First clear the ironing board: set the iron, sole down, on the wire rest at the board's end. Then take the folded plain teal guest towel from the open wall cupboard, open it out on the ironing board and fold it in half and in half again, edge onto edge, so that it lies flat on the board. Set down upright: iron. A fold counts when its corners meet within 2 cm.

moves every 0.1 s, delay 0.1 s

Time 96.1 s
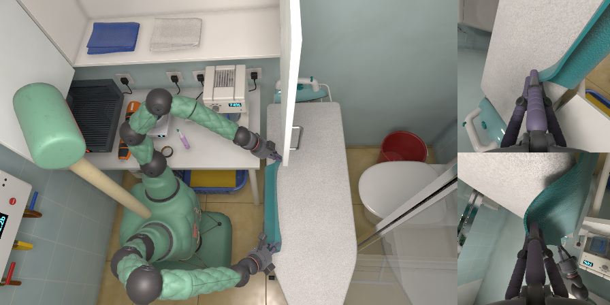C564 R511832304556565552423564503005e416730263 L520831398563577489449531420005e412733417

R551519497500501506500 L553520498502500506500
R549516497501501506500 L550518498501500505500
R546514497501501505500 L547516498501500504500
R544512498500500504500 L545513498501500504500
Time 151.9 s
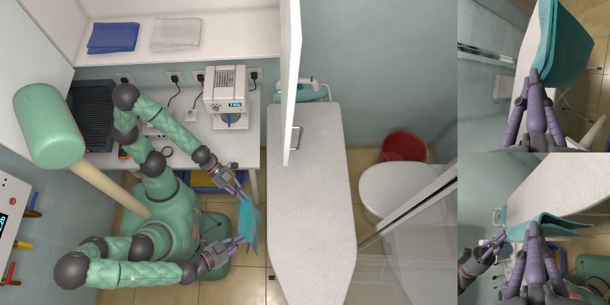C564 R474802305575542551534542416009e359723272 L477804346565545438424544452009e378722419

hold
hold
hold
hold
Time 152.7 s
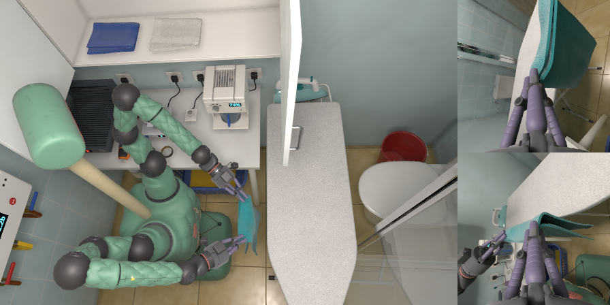C564 R474802305575542551534542416009e359723272 L477804346565545438424544452009e378722419

hold
hold
hold
hold
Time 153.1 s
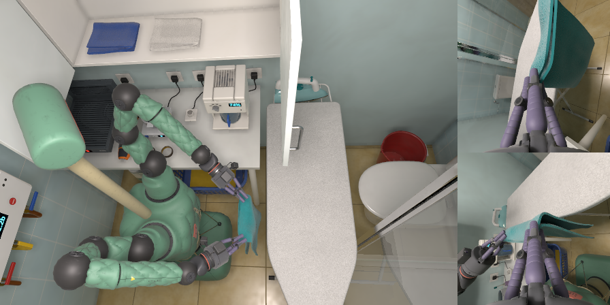C564 R474802305575542551534542416009e359723272 L477804346565545438424544452009e378722419

hold
hold
hold
hold
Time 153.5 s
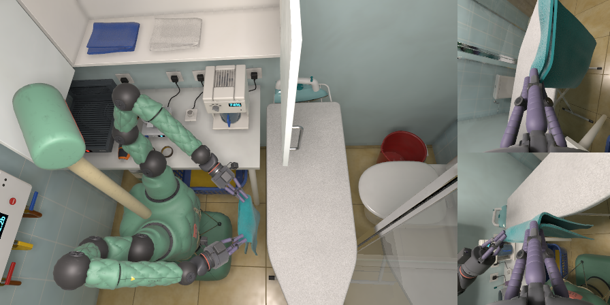C564 R474802305575542551534542416009e359723272 L477804346565545438424544452009e378722419

hold
hold
hold
hold
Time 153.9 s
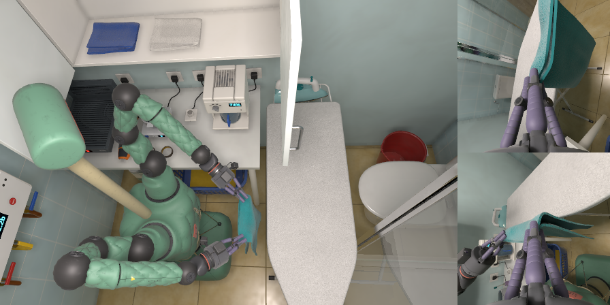C564 R474802305575542551534542416009e359723272 L477804346565545438424544452009e378722419

hold
hold
hold
hold
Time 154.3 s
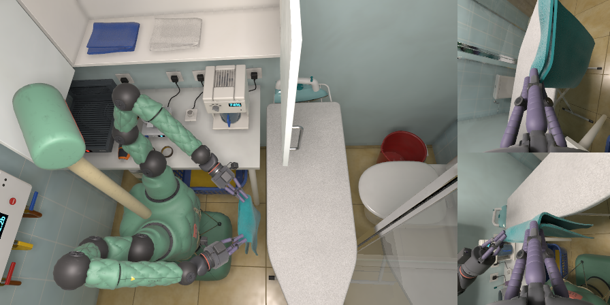C564 R474802305575542551534542416009e359723272 L477804346565545438424544452009e378722419

hold
hold
hold
R501500500 L500500500
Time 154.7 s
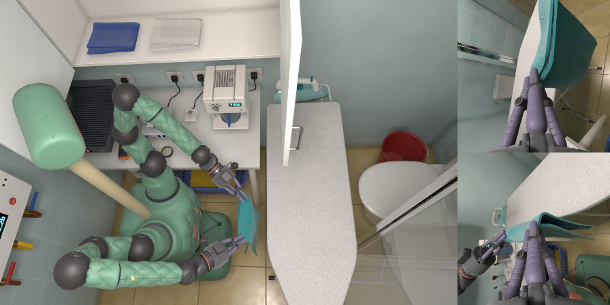C564 R474802305575542551534542416009e359723272 L477804346565545438424544452009e378722419

R510504500 L509504500
R522509499 L521509499
R534515498501500501500 L534514499
R542518498 L542518498
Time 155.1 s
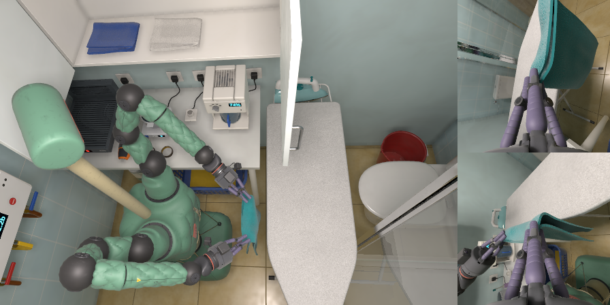C564 R479804305575542552535542416009e364724271 L481806346565545438424544453009e383722418

R546518498500500501500 L545518498
R547517498 L546517499
R547514498500501501500 L546514499
R547513498 L547512499
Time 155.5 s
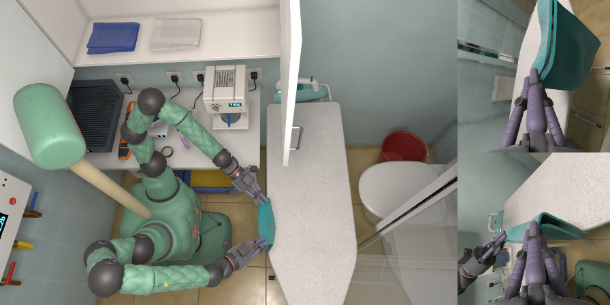C564 R498812304574543552534543416009e388728267 L500813345564545438424544453009e405726413

R547510498500501501500 L547510498
R547508497 L547508498
R547506497500500501500 L547506498
R548505497 L547505499
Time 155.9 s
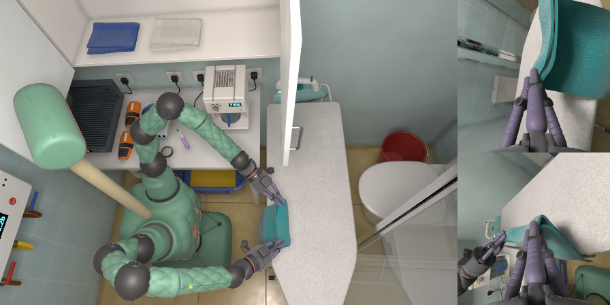C564 R516816303573544552534543416009e405732265 L518817344564545438424544453009e421731410

R548505498500501501500 L547505499
R548505498500501501500 L547505499
R547505498 L547504499
R547505498 L547504498
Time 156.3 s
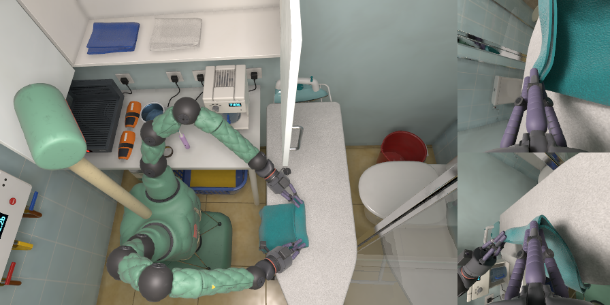C564 R532819302573545552533544416009e416737265 L533819343564545438424544453009e431735408

R546505498500501501500 L546504498
R544504498 L543504499
R535503498 L535503500
R525501499 L525502500
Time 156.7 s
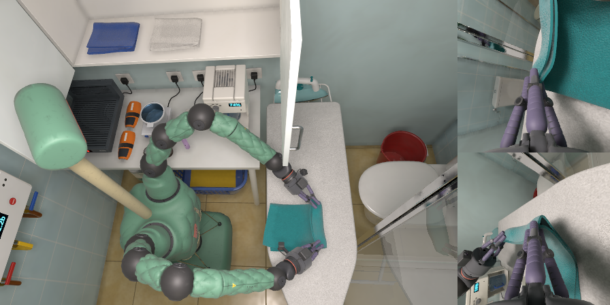C564 R550821301572545552532544416009e432745266 L552822342564545438424544453009e445743405

R512499499500500500500 L513500500
R504498500
hold
hold
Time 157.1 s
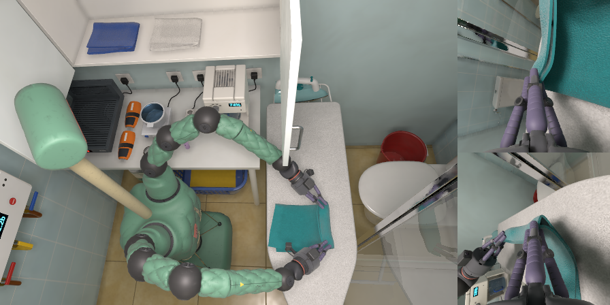C564 R554822301572545552532544416009e435747266 L555822342565545438424544452009e447745404

hold
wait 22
R496493500503500506500 L495495500500500501500
R494487500506501512500 L492490500500500502500
R491482500508501516500 L489486500500500504500
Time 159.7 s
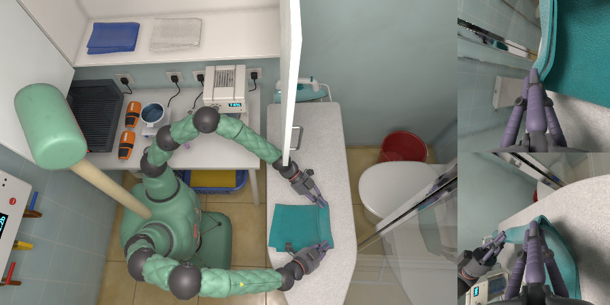C564 R553821301571547553531547417009e435745266 L555822342564545438424544452009e446744404

R490481500509501518500 L487485500500500504500
R490481500510500519500 L487485500500500505500
R490481500510501520500 L487486499500500505500
R489481500510501520500 L488485500500500505500
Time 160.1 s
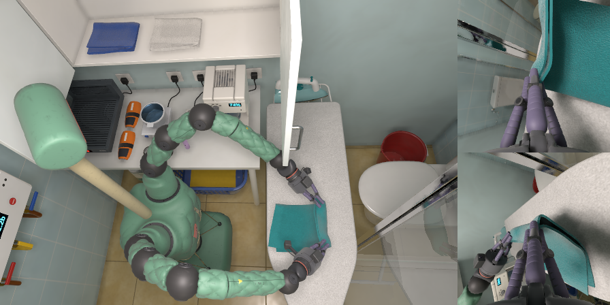C564 R551815301562554557520560422009e434742265 L551817342563548438422541452009e444740405

R489480499510501520500 L487485500500500504500
R489480500510501520500 L487485501501500504500
R490480499510501520500 L487486500501500504500
R491482500509501517500 L489488500500500504500
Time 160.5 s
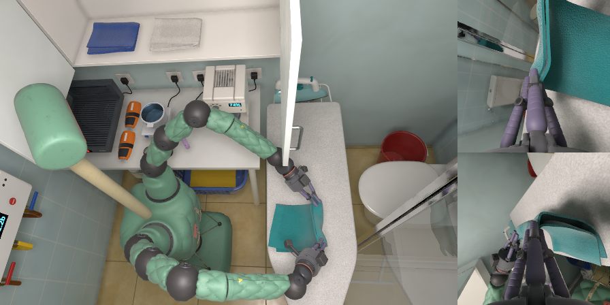C564 R547808301547560565501573431009e435742265 L547812342560551439420536452010e439735406

R492485499507500514500 L491490500500500504500
R495490499504500509500 L494494501
L496496501
hold
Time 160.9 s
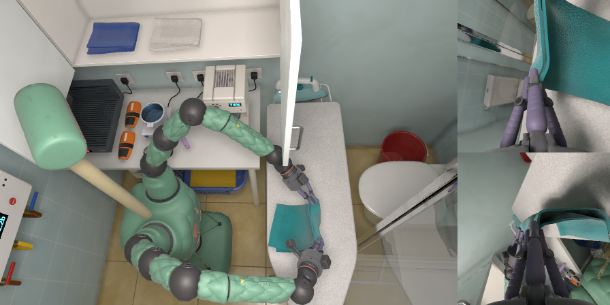C564 R545804301537562569489577437009e437743265 L544809342558553439419534452010e437733406

R499497500
hold
hold
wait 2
R498498501501505495500
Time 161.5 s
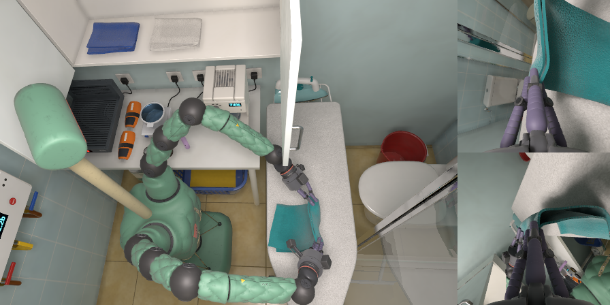C564 R544804301537562569488577437009e437743265 L544808342558554439419533452010e437733406

R497499502501511491500
R496500503500515488500
R495501503499517487500
R495502503499517486500 L499499500
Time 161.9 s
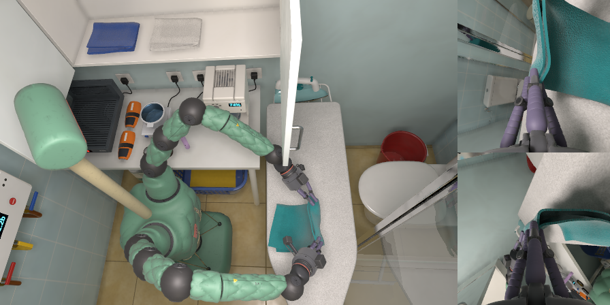C564 R544804302551557564489578439009e432738265 L544808342558554439419533453009e437733406

R495502503499518486500
R495502502499517487500e480496507 L499499499
R494502502499517489500e480502510
R495502502498517496500
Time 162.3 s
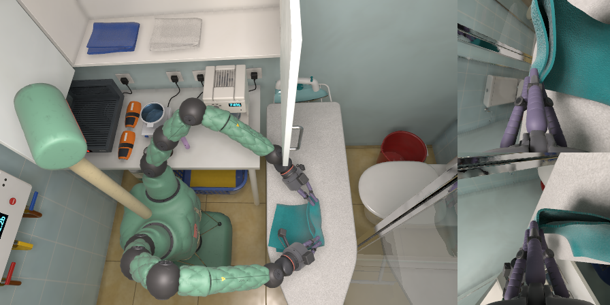C564 R543805303572548550489579440009e423733266 L544809342558554439419533453009e437733406

R497501502498518504500 L498499500
R499499501498517509500
R500497502499516510500
R500496501499514509500
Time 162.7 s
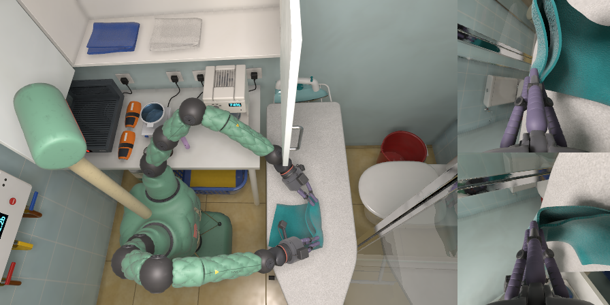C564 R542806303579552532473577442009e418732270 L544809342558554439419533453009e437733406

R501495501499512507500 L498499499
R499497501499509506500
R498499501500508505500
R498498500500507505500
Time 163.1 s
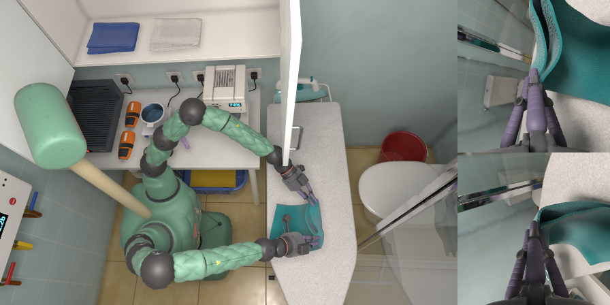C564 R542806304578559520459573446009e420726272 L544809341558554439419533453009e437733406

R499498501500507505500
R499497501501508507500
R499498501502509510500 L499499500
R499498500504507512500
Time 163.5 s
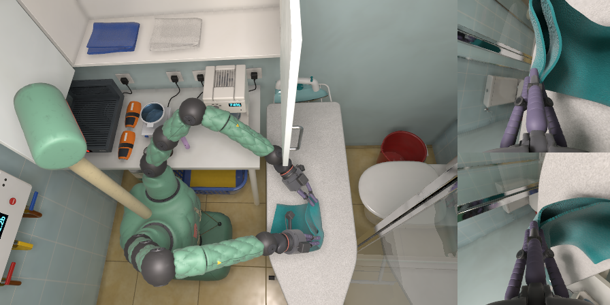C564 R542805304574566513447569451009e421726275 L544809341558554439419533453009e437733406

R499499500507503512500
R499498500509500511500
R499497500511499511500 L498498499
R500497500513498513500 L498498499
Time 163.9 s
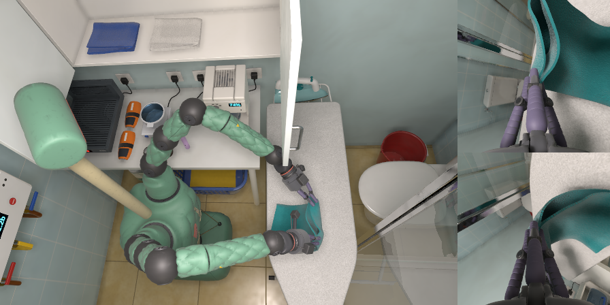C564 R542805303564575517436564458009e424727275 L544809341558554439419533453009e437733406

R502495499515496514500 L498499499
R505491498516493513500 L499499499
R508488496517491511500
R509487496518490510500
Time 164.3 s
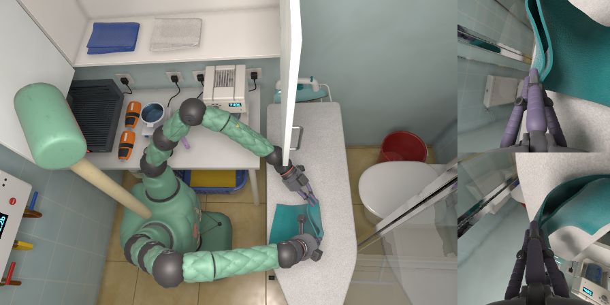C564 R544803302549579536428560465009e429732273 L544809341558554439419533452009e437733405

R508486495517491509500 L498499499
R507487496515492508500
R505490496511494506500
R502493497
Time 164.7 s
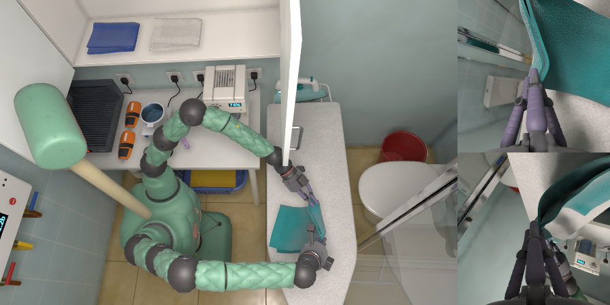C564 R547800301537576553426559468009e436739271 L544808340558554439419533452010e437733405

R500495497503499501500
hold
hold
hold
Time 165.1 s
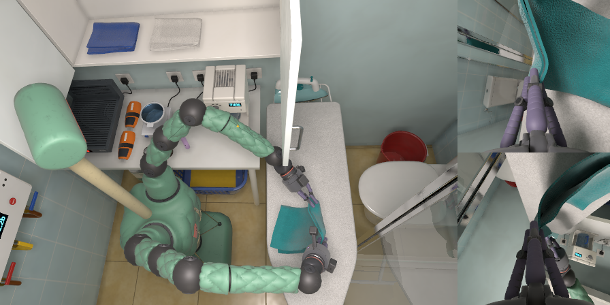C564 R547800301534574557426559469009e439742270 L544808340558553438419533452010e437733405

hold
R500507498500503500500 L502507502
R501519497500505500500 L505514501
R503529496500506500500 L509521500
R503533496500506500500 L511523500
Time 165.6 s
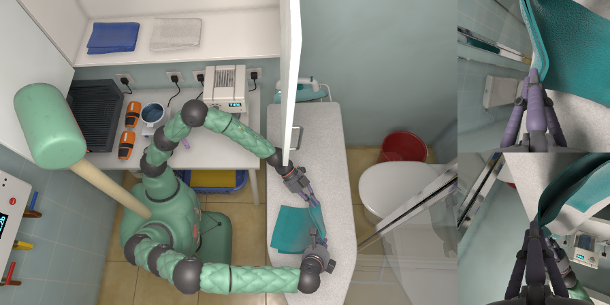C564 R548805301537574556424559471009e439743269 L546812340558554438418533453010e440735404

R504534496500507501500 L512522499
R505532496500507501500 L513520498
R509524496501507500500 L515515497
R512517496501506500500 L516511496
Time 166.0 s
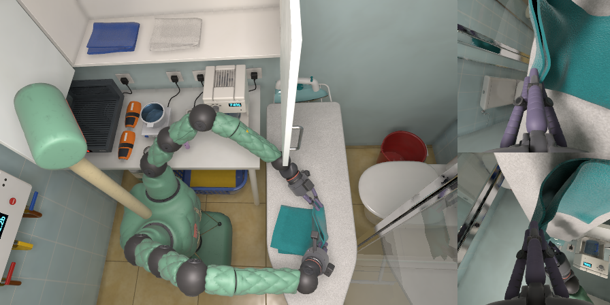C564 R551817299540574554422558477009e442746268 L552820339558554438418533453009e446741403

R516508496501506500500 L517506496
R518504495501506500500 L517503495
R519502495501506500500 L517501495
R517501495501506500500 L515500495
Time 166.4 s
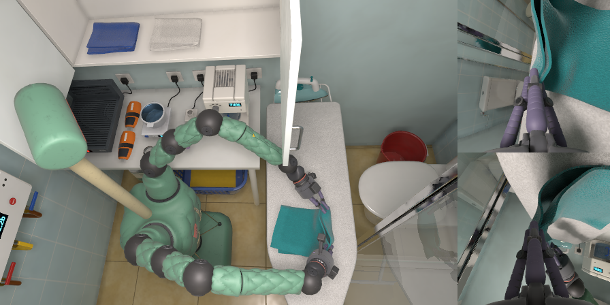C564 R556820298543574552421559483009e445749269 L558822337558554439418533453009e450745401

R511499497 L509500497
L503498499
R500497500500501499500
hold
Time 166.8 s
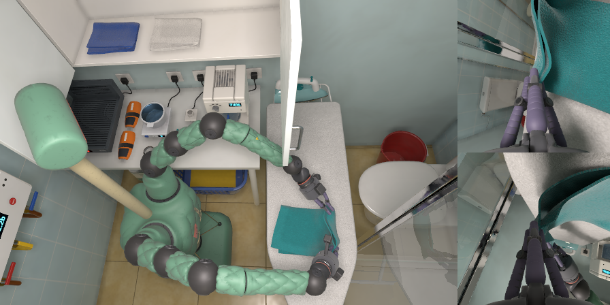C564 R560820297545573551420559486009e448753269 L561822336558554439419533453009e453747399

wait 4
L498499501
hold
hold
R501495499499500499500 L498499500
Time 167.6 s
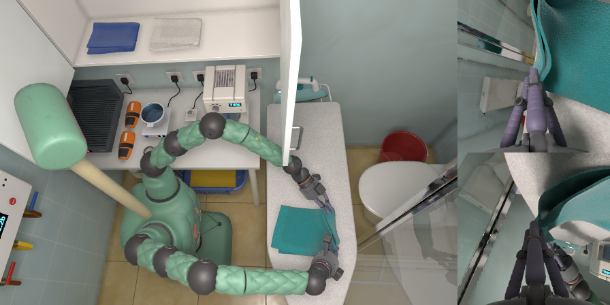C564 R560820297546573551420559486009e447752269 L561823336558554439419533453009e453748399

R504492498497500497500 L498499499
R506489498496500496500 L498499498
R506490498496500496500
R504492498
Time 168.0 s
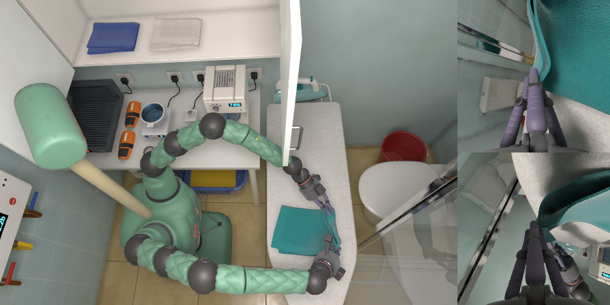C564 R562818296547573549422561484009e448752270 L561823335558554439419533453009e453748399

R502495499
R500497499500501499500
hold
L497499501
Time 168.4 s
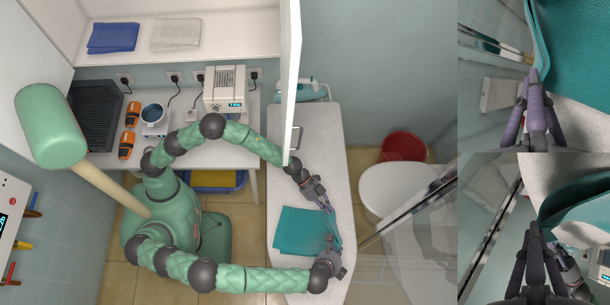C564 R563817296548573548423562483009e448752270 L561823335558554439419533452010e453748398

R499497500
hold
R498496500499500499500 L497498502
R489491501498497497500 L489492503500500499500
R478484502496493495500 L478484505500500498500
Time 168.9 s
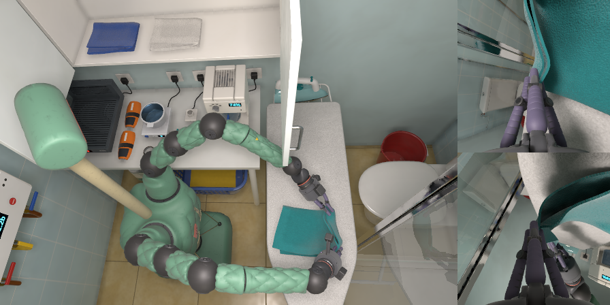C564 R562817296548573548424562481009e447751270 L560822335558553439419534453010e452747399

R464474504494488493500 L465474507500500497500
R455468506493484491500 L457467508500500496500
R451465507492482490500 L453465508500500496500
R450466507492481490500 L452465508500501496500
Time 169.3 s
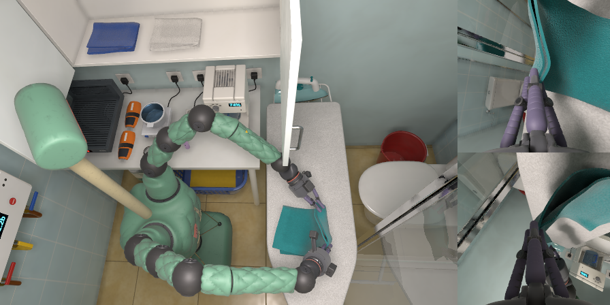C564 R551809298548572550434567467009e439742268 L549813337561551439420537452009e444739402

R450466507491481490500 L453466508500501496500
R449467507491480490500 L453466507500501496500
R448469507491480490500 L453468507500500495500
R448472507492481490500 L452470507500500495500
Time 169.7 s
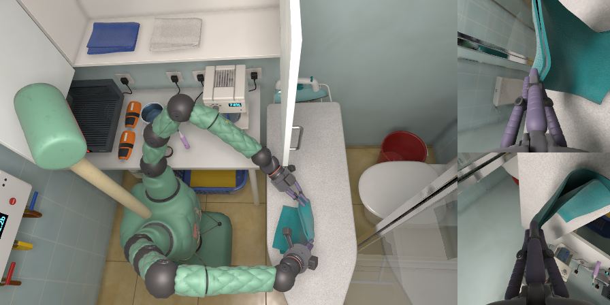C564 R533797300545572552453569446009e423730267 L532801340563547438422541452009e427728407

R447476507493484491500 L450474506
R446479506494487493500 L449477506
R445482506494489494500 L448481506500501499500
R445485506494489495500 L448484506
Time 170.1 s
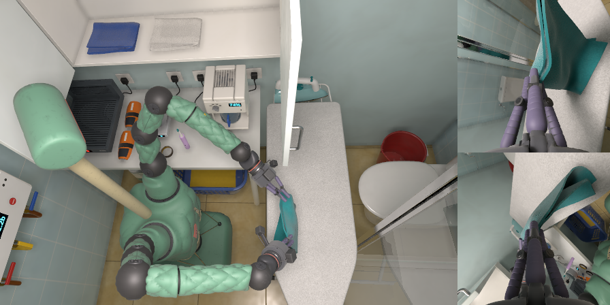C564 R512788302543572554473568432009e402720266 L512792343565545439424544452009e405720413

R444487506494490495500 L447486505
R444489505494490495500 L447487505
R443489505494490494500 L447487505
R445491505494489494500 L448489505500500499500
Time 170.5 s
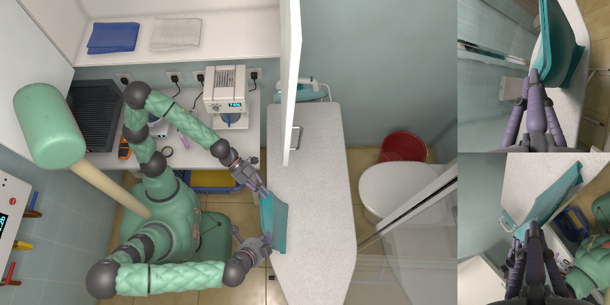C564 R493785304542573554485564425009e383715266 L493787345565545439424544452009e386717418

R450499505495489495500 L453497504
R458510504495490497500 L460509503
R471523503495492498500 L473522502
R483532501496494499500 L484531501
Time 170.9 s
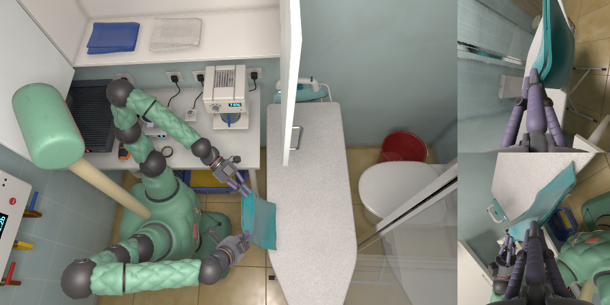C564 R479786305540574554497560420009e372715266 L479789346566544439425545452009e374719421

R491534501497495500500 L492533501
R494529500497496500500 L494529501
R495518500497497500500 L496517501500500499500
L497507501
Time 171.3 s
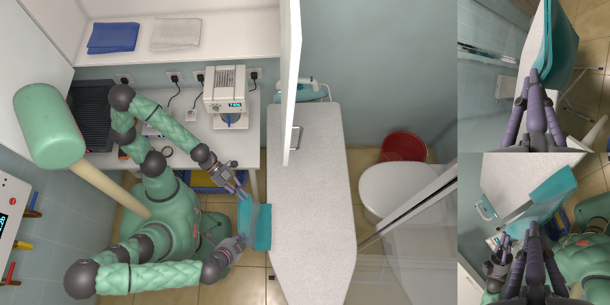C564 R475798306537576554502557418009e374715266 L476801346565544438424545452009e374724419

R498500500499499500500
hold
R499499501500499500500
L499498500
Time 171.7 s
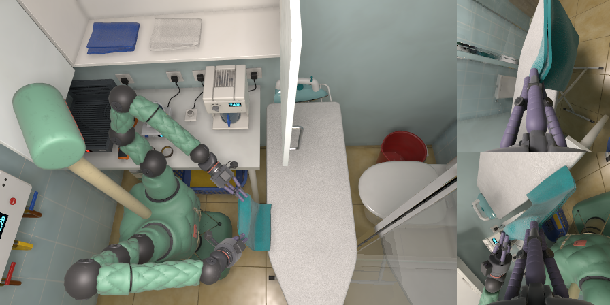C564 R475799306537576553502557418009e374715266 L476801346565544439425545452009e374725419

hold
hold
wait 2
R495506500500499502500 L495506501
R491514500500499504500 L491515501
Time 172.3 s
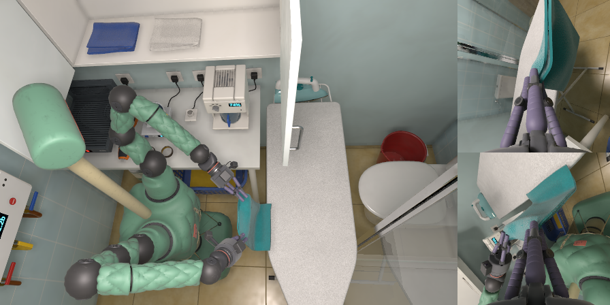C564 R475799306537576554502557418009e374715266 L476801346565544439425545452009e374725419

R487521501500500506500 L487523501
R486524501500500507500 L485525501
R487522501500500507500 L486523501500501499500
R490517500500499506500 L489518501
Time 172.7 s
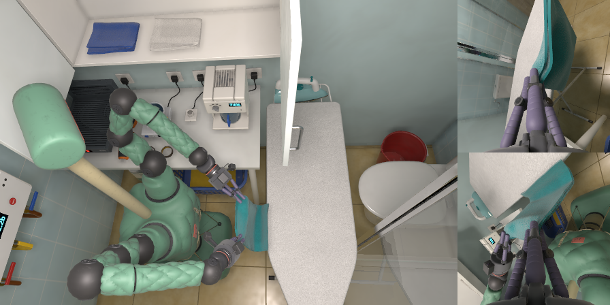C564 R472806306532578554499557418009e377715266 L473809346565544438425545452009e373728418

R493510500 L493510501
R496504500499500502500
R498500500499500501500 L498499500
hold
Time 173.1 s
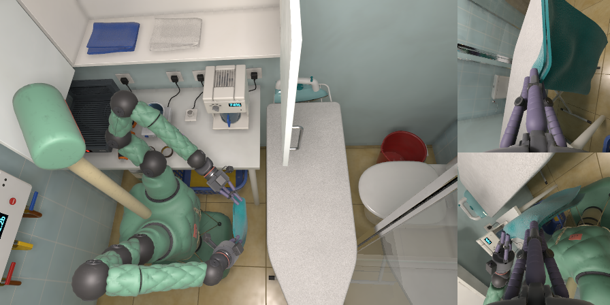C564 R469811306527579554496557418009e379716265 L470814347565544438425545453009e373729417

hold
hold
hold
hold
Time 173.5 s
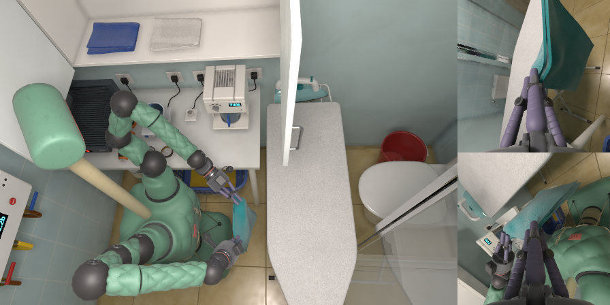C564 R469811306527580554495557418009e379716265 L470814347565544438424545453009e373730417

L500498500
hold
hold
hold
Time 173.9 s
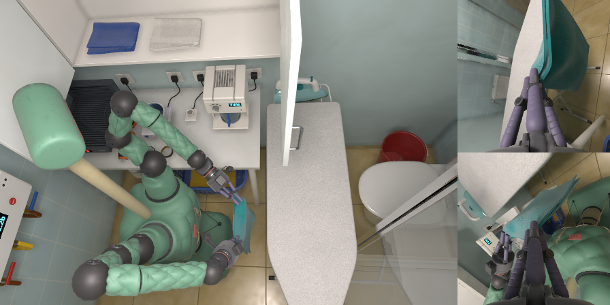C564 R469811306527580554495557418009e379716265 L470814346565544438424545453009e373729417

hold
hold
hold
hold
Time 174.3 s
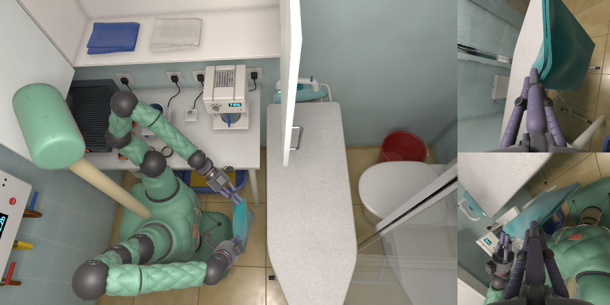C564 R469811306527580554495557418009e379716265 L470814346565544438425545453009e373730417

hold
hold
hold
hold
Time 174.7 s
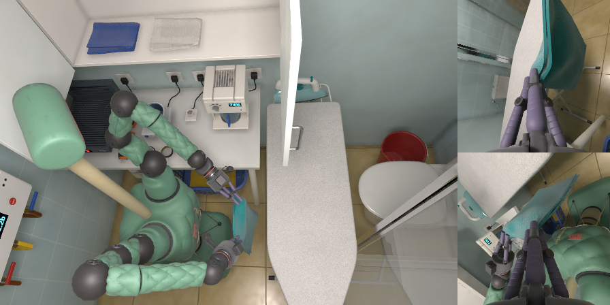C564 R469811306527580554495557418009e379716265 L470814346565544438425545453009e373730417

hold
hold
hold
hold
